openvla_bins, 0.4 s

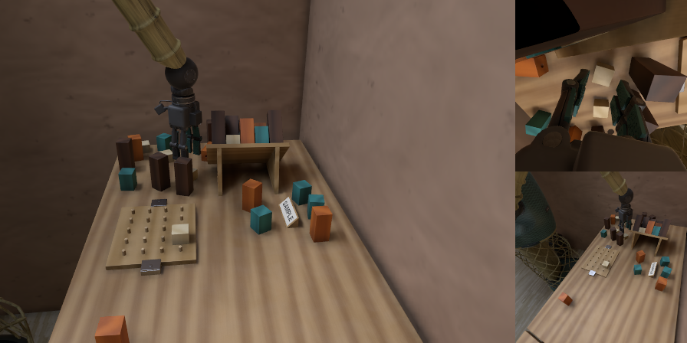R -207 -58 1172, -3 88 47, -45 41 -79, 47. Base. Camera 591, 3 -88 -47

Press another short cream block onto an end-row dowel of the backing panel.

128 137 133 128 128 128 107 128 128 128
